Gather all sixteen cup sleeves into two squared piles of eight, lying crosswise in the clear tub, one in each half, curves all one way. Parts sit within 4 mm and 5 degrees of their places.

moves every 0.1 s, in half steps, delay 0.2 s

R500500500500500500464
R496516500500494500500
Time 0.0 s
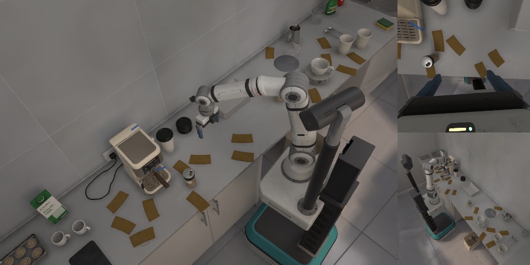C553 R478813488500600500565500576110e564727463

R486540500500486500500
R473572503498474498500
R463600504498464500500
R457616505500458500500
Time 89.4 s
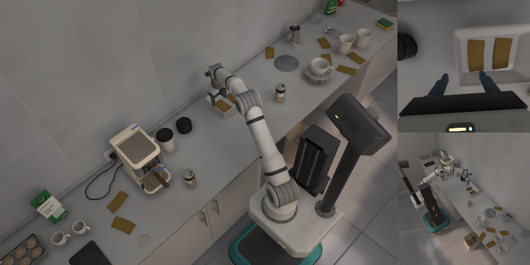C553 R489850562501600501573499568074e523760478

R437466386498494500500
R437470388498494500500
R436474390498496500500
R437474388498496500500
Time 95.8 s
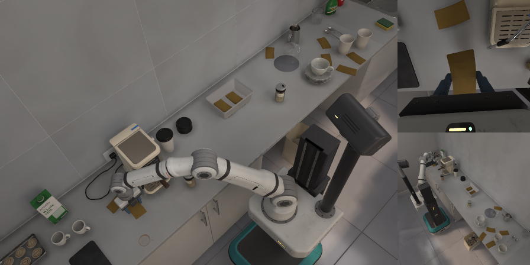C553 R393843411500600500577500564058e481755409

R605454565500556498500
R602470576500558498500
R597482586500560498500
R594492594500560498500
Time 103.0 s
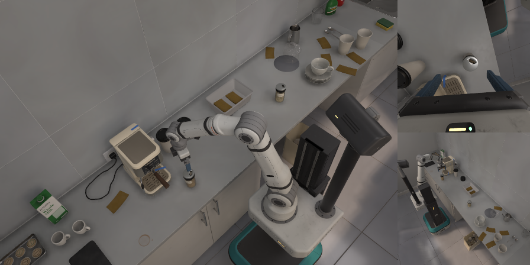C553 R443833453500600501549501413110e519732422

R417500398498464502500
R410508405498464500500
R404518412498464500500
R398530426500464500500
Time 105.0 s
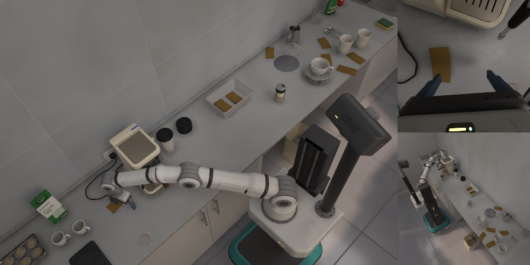C553 R367868423500600500590500456110e459794416

R505522505
R511544507
R513554508
R508548503
R504538500
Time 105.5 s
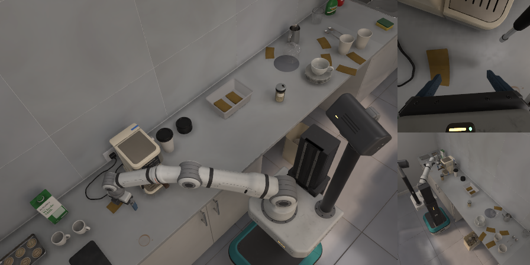C553 R369874424500600500590500456110e459794416

R500528500
R500518500
R502510500
R509504495
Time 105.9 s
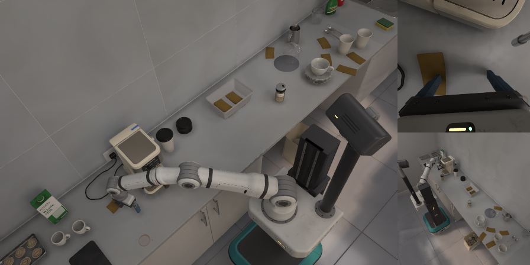C553 R369882425500600500590500456110e458796416

R517504490
R530504481
R539504474
R548504467
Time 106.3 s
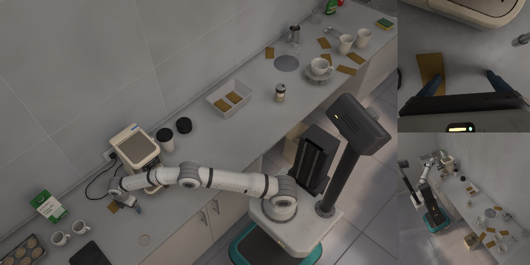C553 R371882423499600501590501456110e460791415

R550504466
R550502466
R546502471
R535502478
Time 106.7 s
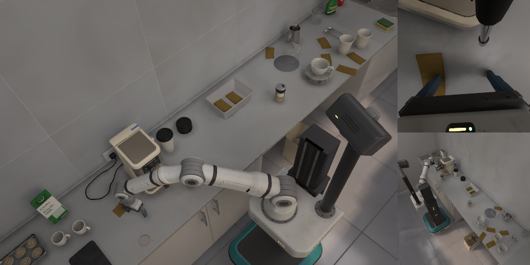C553 R381882417499600501590502456110e464779412

R524502485
R513498491
R507488495
R500468498
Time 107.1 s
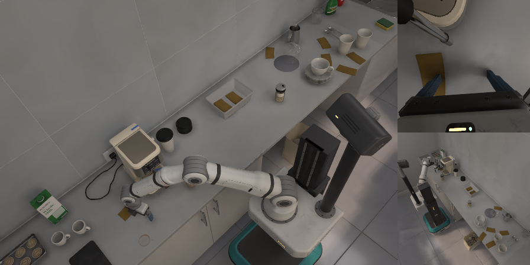C553 R387882413499600501590501456110e467775410

R496446502
R487432509500504500500
R472432517500508500500
R449456526500512500500
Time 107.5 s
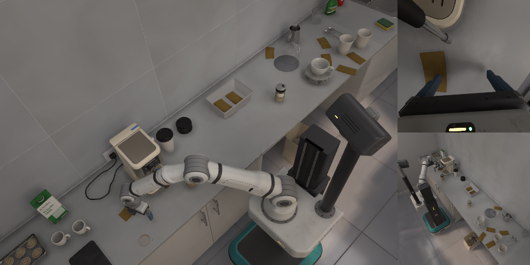C553 R387874413500600500590500456110e469771411

R436484535500514500464
R440508533500512500500
R455514525500510500500
R472512515
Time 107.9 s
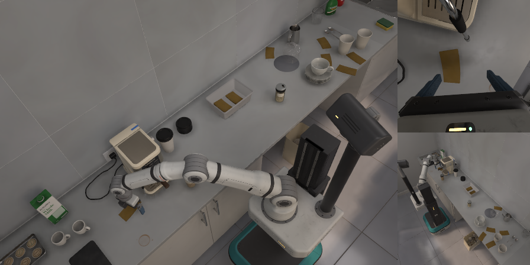C553 R376867419500600500586500448106e463781414

R483508508
hold
R498500502
hold
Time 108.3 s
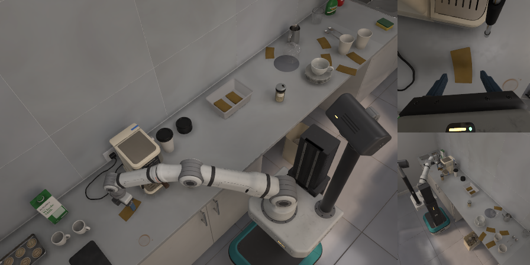C553 R370869422500600500584500445074e460788415

hold
R500522500
R500542500498502500500
R500554502
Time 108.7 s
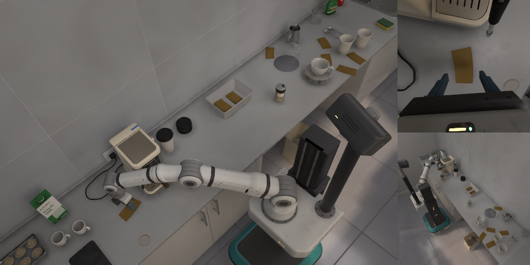C553 R370869422500600500584500446074e460789415

R500548502
R502538500
R500528500500500500460
R500516500500500500460
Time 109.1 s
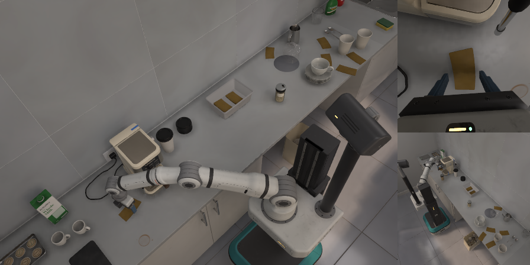C553 R370880422500600499583500445074e459794415

R500510500500500500460
R500504500500500500460
R500504500500500500490
R500504500500500500490
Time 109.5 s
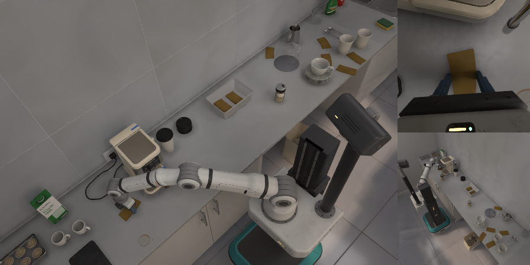C553 R370883422500600499583500445059e458795415

R502504500500500500490
hold
hold
hold
R500474500
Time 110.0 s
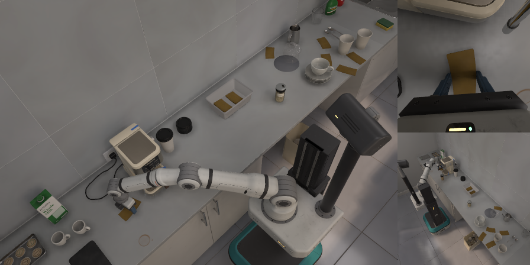C553 R370883422500600499583500445058e458795415

R500442498
R507406489500504500500
R521388476500510500500
R534380468500516500500
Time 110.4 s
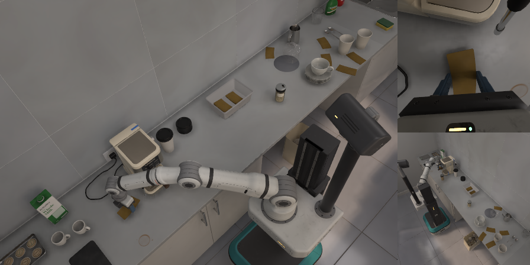C553 R371872421500600499583500444058e460789415

R547382463500520498500
R562390469500522498500
R577400479500526498500
R596420503500530500500
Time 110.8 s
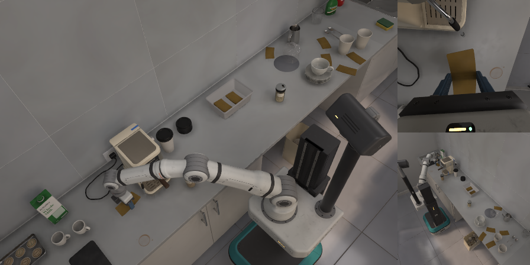C553 R380848415500600500574500433058e471768411

R608440527500532500500
R613460547500530498500
R614474562500528498500
R610488571500528498500
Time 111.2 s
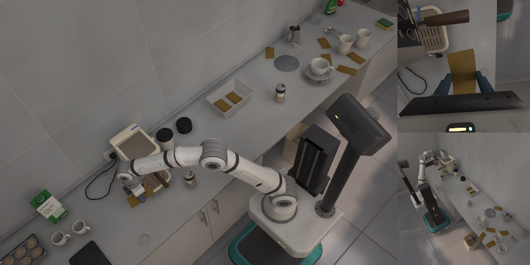C553 R401834419499600500558500419058e490747412

R607494581500530498500
R601498586500528498500
R596502592500528498500
R591506597500528498500
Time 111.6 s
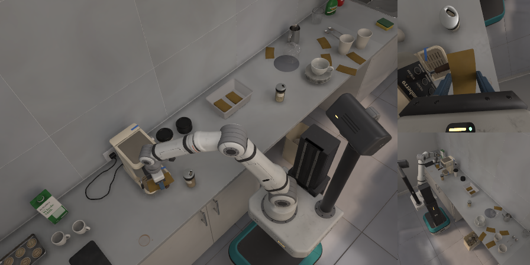C553 R424832435499600500540500408058e507736418

R587506601500528500500
R580508604500528500500
R576510610502528498500
R567510615502530498500
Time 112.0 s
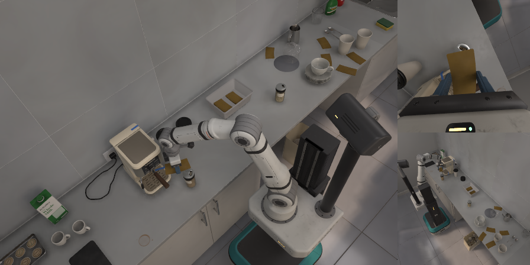C553 R442834456499600499521499402058e518732424

R563512616502530498500
R561512618500530500500
R556514621500530500500
R554514623502530498500
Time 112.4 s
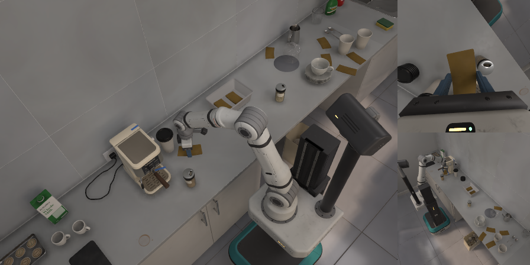C553 R455836480499600499499499400058e521733432

R552514623502530498500
R550514623502530500500
R550516625502530500500
R550518625502530498500
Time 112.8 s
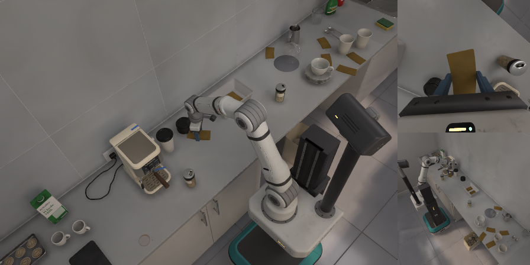C553 R466839505499600499477499403058e521737444

R550518623500530498500
R548518622500530500500
R548520624502530500500
R548524622502530500500
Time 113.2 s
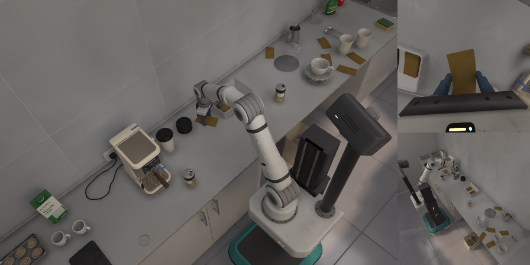C553 R477842531500600499456499410058e521745460

R548526620502528500500
R548532620502528500500
R549538618502528498500
R547552610502526498500
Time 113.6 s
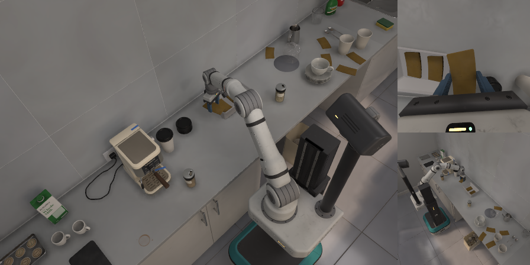C553 R487847557499600499438499421058e523759477

R545566600502522500500
R536586573500516500500
R525598543500512500500
R510586517
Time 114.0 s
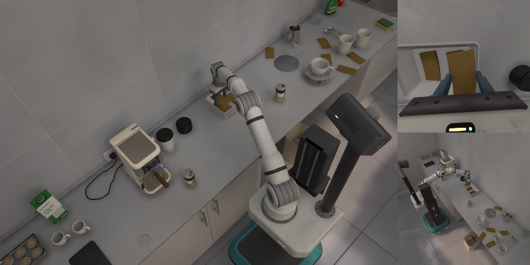C553 R496861577500600499426499433058e525779492

R504564504
R500540500
R500524500
hold
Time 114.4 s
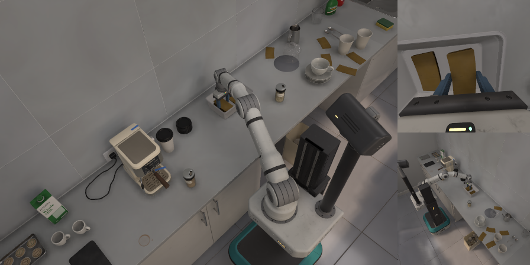C553 R498875580500600500424500435058e525787496

hold
hold
hold
R498500498500500500510
R500500498500500500507
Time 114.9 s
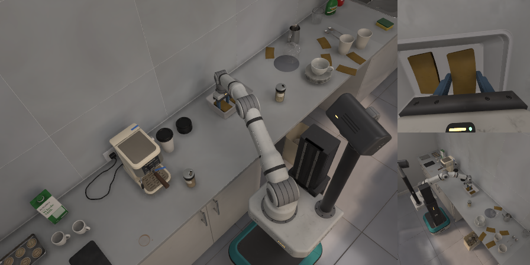C553 R498877580500600500424500435058e525787496

R500500500
hold
R500496500500500500509
R500474500
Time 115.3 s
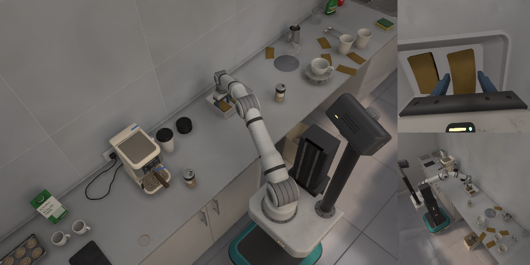C553 R497877580500600500424500435065e525787496

R500448498502500500500
R497418494502498500500
R492402481500496500500
R485406456500492500500
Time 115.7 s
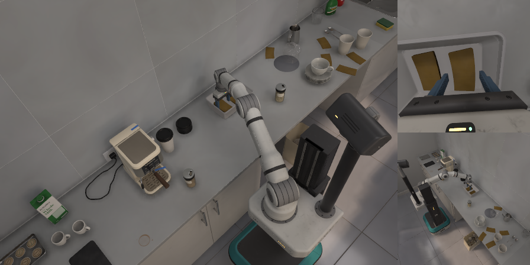C553 R498869579500600500424500434074e525782494

R478422429500488500500
R469444404500484500500
R463464389498482498500
R461480383498478498500
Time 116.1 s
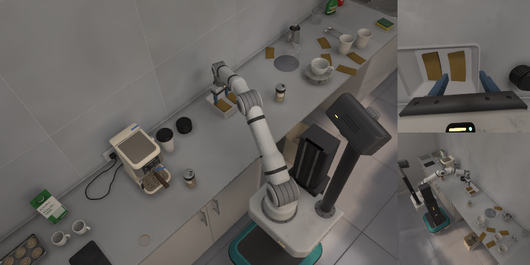C553 R494851568499600501429500429074e525763482

R460488380498476500500
R462494379498476500500
R460494379500476500500
R460494379500474500500
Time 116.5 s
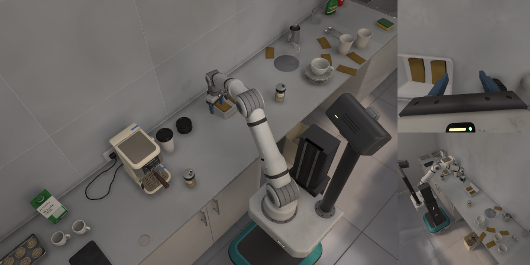C553 R486847544500600501441501419074e524748466

R462494379498472500500
R462494381498472500500
R459494382498472502500
R460494380498472502500
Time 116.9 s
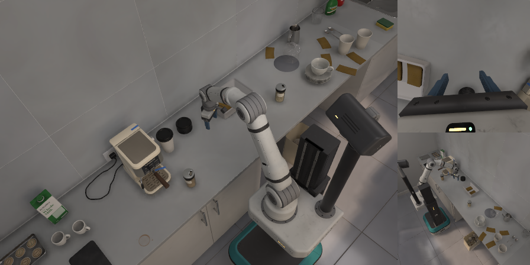C553 R478846518500600501458501409074e523739450

R462494381498472500500
R462494381498472500500
R460494380500472500500
R460494380500474500500
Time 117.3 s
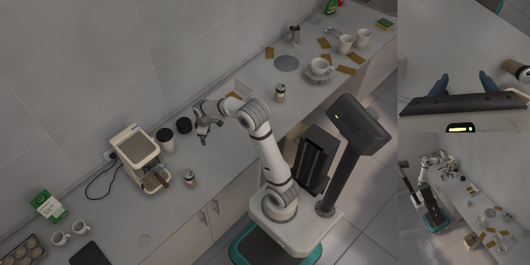C553 R470845493500600501478501402074e524733436

R460494379498476500500
R460496380498478500500
R460496380498480500500
R459494382498482502500
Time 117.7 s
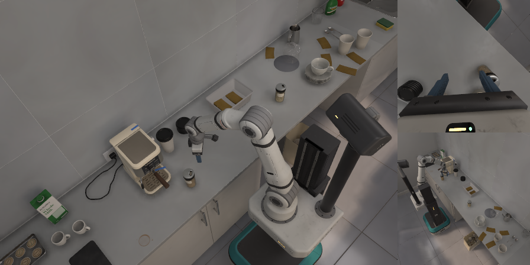C553 R462844467500600501496501400074e525730425

R461494389498484502500
R468494412498488500500
R477496437498492500500
R488498468
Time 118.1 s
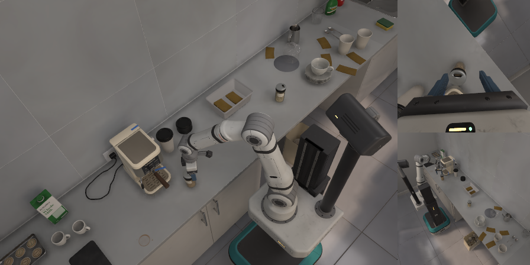C553 R455843443500600501509501400074e525729417

R495500489
hold
hold
hold
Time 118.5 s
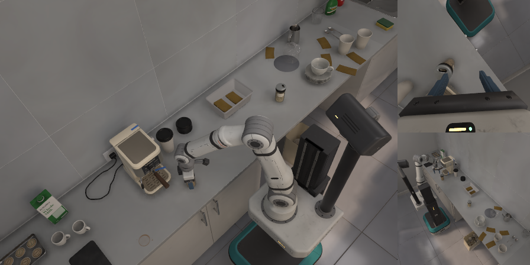C553 R453843437500600500512500401074e525729416

hold
B499500500
B494500499
B487500498
B480500496
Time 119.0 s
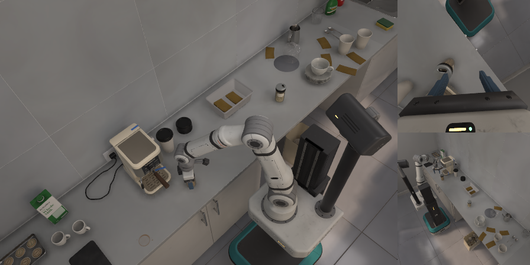C553 R453843437500600500512500401074e526729417

B474500494
B468500492
B462501489
B457501487
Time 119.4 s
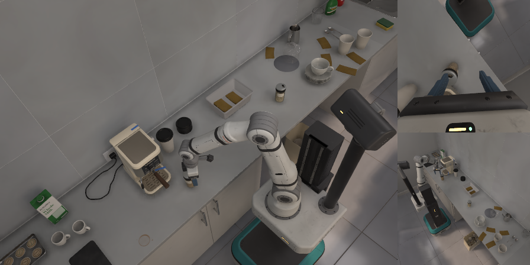C553 R460843443500600500511500401074e534729424

B452501487
B449501486
B446501485
B444501485
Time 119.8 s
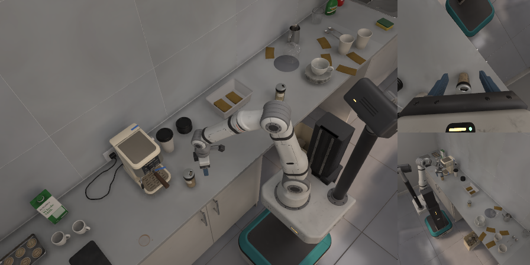C553 R475843458500600500509500400074e549729437

B442501485
B442501485
B443501485
B445502485
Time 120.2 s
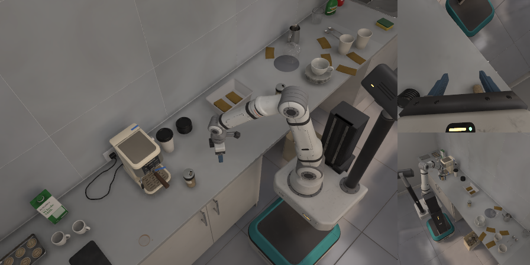C553 R494843475500600500507500400074e567729453

B447502486
B450502488
B454502489
B460502491
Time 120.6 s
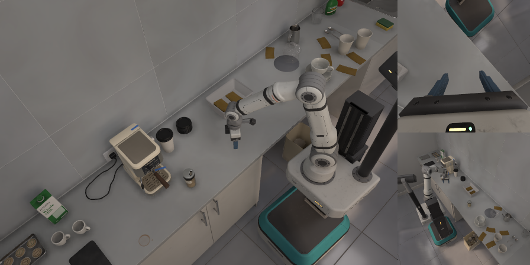C553 R513843493500600500504500400074e585729468

B465502494
B471502497
B477502500
B484503501
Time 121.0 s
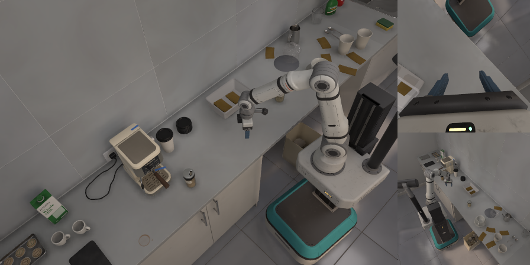C553 R527843506500600500501500400074e597729479

B491503502
hold
hold
hold
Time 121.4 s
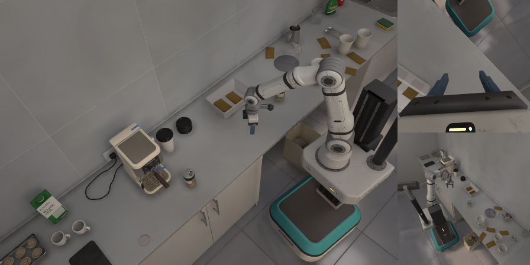C553 R532843510500600500500500400074e601729481

B499500498
B493500492
B486500482
B478500469
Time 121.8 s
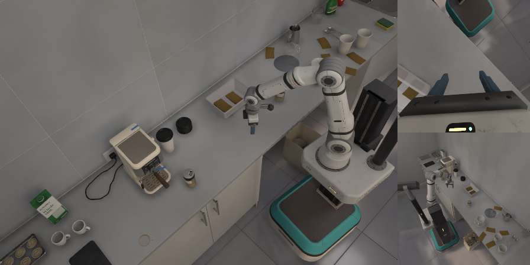C553 R532843510500600500500500400074e602729482

B470500458
R502500502 B462501447
B457501438
B452501430
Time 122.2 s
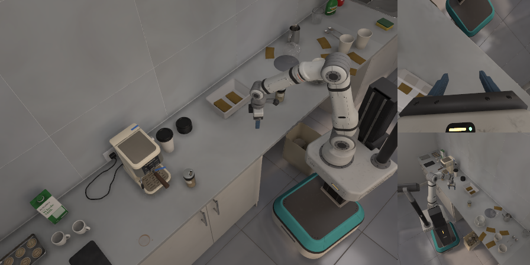C553 R544843523500600500493500400074e613729491

R500500502 B449501422
B447502414
B446503408
B446504406
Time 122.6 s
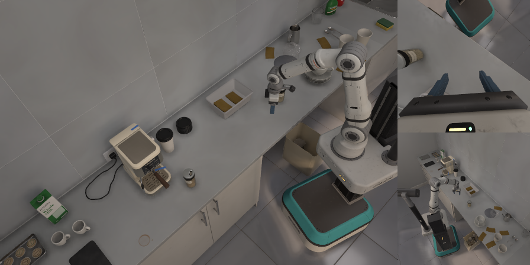C553 R570843547500600500479500402074e634729506

B447505405
B450506408
R500500500 B454507414
B460508428
